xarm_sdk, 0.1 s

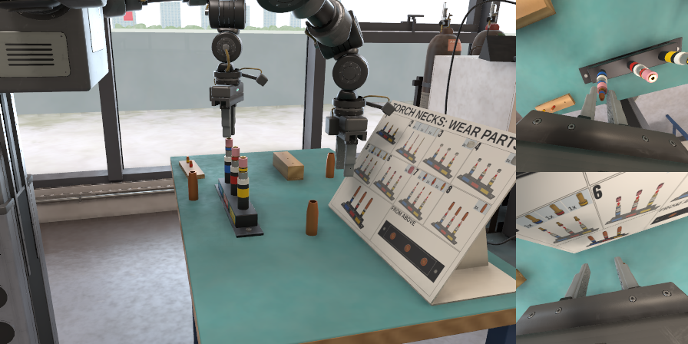R 641 -142 132, 0 0 -100, -9 -100 0, 45. L 420 83 174, 0 0 -100, -50 -87 0, 19. Base. Camera 240 -972 414, 23 92 -31, 97 -24 1
right.set_servo_cartesian([641.3, -141.6, 132.3, 179.8, -0.2, -5.3])
right.set_gripper_position(351)
left.set_servo_cartesian([420.0, 82.9, 174.0, -179.8, -0.1, -29.8])
left.set_gripper_position(144)
base.move(0.0, 0.0, 0.0)

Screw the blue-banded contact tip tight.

right.set_servo_cartesian([641.5, -141.4, 132.5, 179.8, -0.2, -5.3])
left.set_servo_cartesian([420.2, 82.9, 173.8, -179.8, -0.1, -29.8])
left.set_gripper_position(51)
